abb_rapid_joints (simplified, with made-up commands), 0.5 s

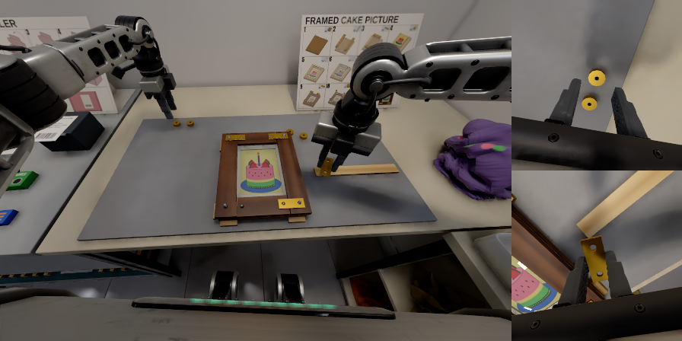R joints 105 45 -108 118 -84 79 -89, 382 -163 86, 0 -1 -100, -35 -94 1, 23. L joints 87 28 -86 40 -94 90 -73, 608 306 71, 0 0 -100, 100 10 0, 40. Torso joints 342. Base. Head 2 53. Camera 114 3 406, 60 2 -80, 4 -100 0
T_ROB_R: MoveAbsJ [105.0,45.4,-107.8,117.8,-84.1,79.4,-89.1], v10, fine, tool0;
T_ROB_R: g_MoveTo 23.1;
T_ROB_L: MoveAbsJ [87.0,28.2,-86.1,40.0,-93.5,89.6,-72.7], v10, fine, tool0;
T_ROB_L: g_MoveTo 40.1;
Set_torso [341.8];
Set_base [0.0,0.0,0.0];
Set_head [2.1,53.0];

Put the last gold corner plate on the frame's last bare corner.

T_ROB_R: MoveAbsJ [104.4,33.0,-105.7,120.2,-83.4,77.5,-53.4], v200, fine, tool0;
T_ROB_R: g_MoveTo 0.1;
T_ROB_L: MoveAbsJ [87.0,28.2,-86.1,40.0,-93.5,89.5,-72.8], v10, fine, tool0;
Set_head [2.0,52.9];
